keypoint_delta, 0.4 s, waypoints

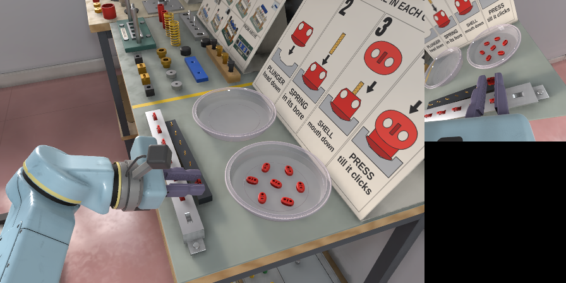R -33 384 336, 88 37 29, 25 17 -95, 15. Base. Camera 445, -1 66 75, 100 2 0

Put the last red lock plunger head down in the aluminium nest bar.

R481537462515444495513435514 B500500500
